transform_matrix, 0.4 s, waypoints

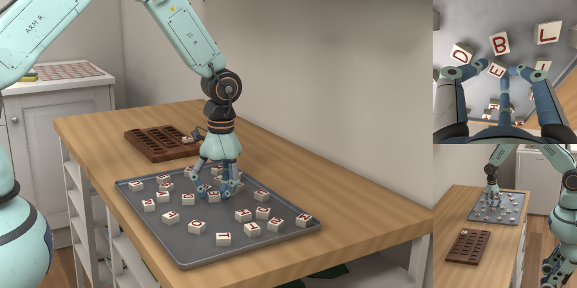R 475 -58 904, 0 1 -100, 96 -29 -1, 32, tips 0 -41 147, 13 8 146, -13 8 147. Base. Camera 1 -952 1377, 43 84 -33, 89 -46 -1
matrix: 0.288 0.958 -0.005 0.475 0.958 -0.288 0.005 -0.058 0.004 -0.006 -1.000 0.904; gripper: 0.032; thumb: 0.000 -0.041 0.147; index: 0.013 0.008 0.146; middle: -0.013 0.008 0.147
base: 0.000 0.000 0.000

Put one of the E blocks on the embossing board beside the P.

matrix: 0.288 0.958 -0.005 0.475 0.958 -0.288 0.005 -0.058 0.004 -0.006 -1.000 0.903; gripper: 0.023; thumb: 0.000 -0.035 0.147; index: 0.010 0.007 0.146; middle: -0.010 0.007 0.147
